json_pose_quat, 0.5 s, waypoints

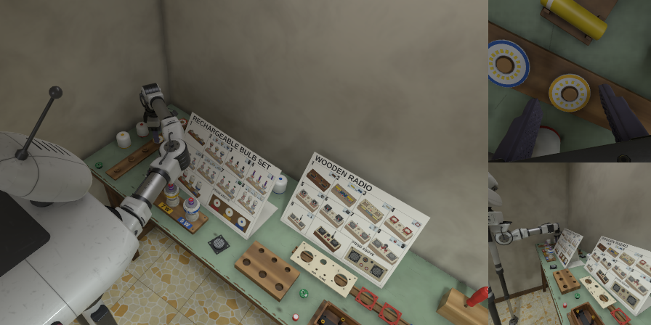R 774 390 52, 0 -1 -100, -76 -64 1, 60. Base. Camera 35 -566 1199, 56 37 -74, 62 -78 7
{"arm": {"position": [0.774, 0.390, 0.052], "rotation": [0.005, 0.907, -0.421, 0.003], "gripper": 0.060}, "base": [0.000, 0.000, 0.000]}

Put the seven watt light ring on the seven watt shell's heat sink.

{"arm": {"position": [0.773, 0.391, 0.030], "rotation": [0.004, 0.907, -0.422, 0.004]}}
